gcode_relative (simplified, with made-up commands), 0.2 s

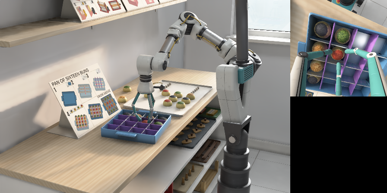R 433 143 52, 0 0 -100, 2 100 0, 47, tips 0 -30 199, 26 15 199, -25 15 199. Base. Camera -609 1709 821, 53 -79 -33, -83 -55 0

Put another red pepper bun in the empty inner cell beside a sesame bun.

G91 G1 X0.2 Y0.0 Z1.6 A0.0 B0.0 C0.0 S50.6
M100 (thumb) 0.0 -3.0 0.0
M100 (index) 1.3 1.0 0.0
M100 (middle) -2.3 1.3 -0.1
